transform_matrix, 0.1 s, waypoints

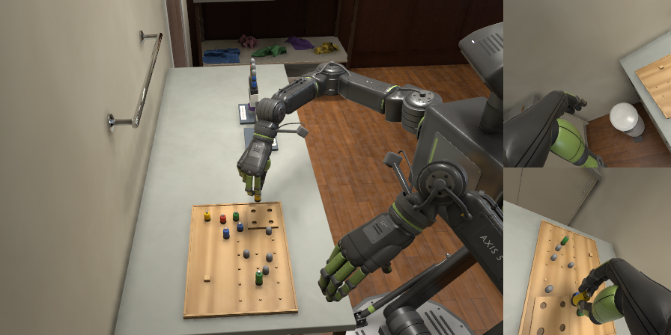R 486 -263 141, 3 0 -100, 67 74 2, 10, tips 14 34 124, 24 58 125, 6 60 125, -10 43 56, -22 42 51. L 456 223 336, 0 0 -100, -100 0 0, 96, tips 15 12 123, 21 -106 124, 4 -106 125, -13 -107 122, -28 -104 102. Base. Camera 758 646 949, -21 -76 -61, -96 28 -1
right matrix: -0.737 0.675 0.028 0.486 0.675 0.738 0.003 -0.263 -0.018 0.021 -1.000 0.141; gripper: 0.010; thumb: 0.014 0.034 0.124; index: 0.024 0.058 0.125; middle: 0.006 0.060 0.125; ring: -0.010 0.043 0.056; little: -0.022 0.042 0.051
left matrix: 0.000 -1.000 -0.002 0.456 -1.000 0.000 0.001 0.223 -0.001 0.002 -1.000 0.336; gripper: 0.096; thumb: 0.015 0.012 0.123; index: 0.021 -0.106 0.124; middle: 0.004 -0.106 0.125; ring: -0.013 -0.107 0.122; little: -0.028 -0.104 0.102
base: 0.000 0.000 0.000

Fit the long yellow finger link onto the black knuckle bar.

right matrix: -0.594 0.804 0.031 0.462 0.805 0.594 0.006 -0.333 -0.014 0.029 -0.999 0.172; gripper: 0.000; thumb: 0.016 0.048 0.120; index: 0.022 0.050 0.123; middle: 0.006 0.053 0.122; ring: -0.010 0.043 0.055; little: -0.021 0.041 0.052
left matrix: 0.000 -1.000 -0.001 0.456 -1.000 0.000 0.001 0.223 -0.001 0.001 -1.000 0.336
